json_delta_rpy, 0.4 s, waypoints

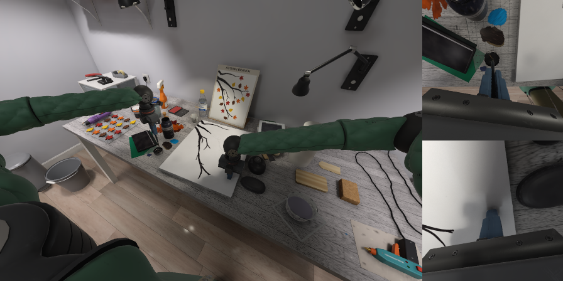R 576 103 789, 0 0 -100, -6 -100 0, 0. L 623 549 912, 0 0 -100, -36 -93 0, 7. Base. Head 21 41. Camera 138 36 1405, 70 27 -66, 35 -93 0

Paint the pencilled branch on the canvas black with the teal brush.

{"right": {"position": {"x": 0.6, "y": -0.3, "z": -3.7}, "rotation": {"roll": 0.0, "pitch": 0.1, "yaw": 0.0}}, "left": {"position": {"x": 76.8, "y": -45.5, "z": 10.6}, "rotation": {"roll": 0.1, "pitch": 0.2, "yaw": 0.0}, "grip": 0.00}, "base": {"forward": -0.1, "left": 0.0, "turn_left": 0.0}}
